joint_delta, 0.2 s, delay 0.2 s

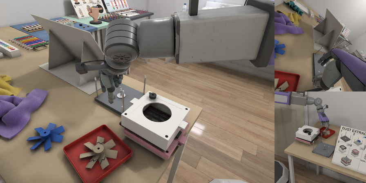R joints -25 81 113 -35 -67 72, 677 192 900, -1 -1 -100, 80 -60 0, 44, tips 15 17 122, 23 77 123, 6 77 123, -8 31 78, -18 32 71. Torso joints 695. Base. Camera 391 517 1216, 40 -71 -58, -85 -52 5

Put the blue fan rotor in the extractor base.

R485481578543614355499t500500499i500500500m500500500r500500499l500501501 B500500500
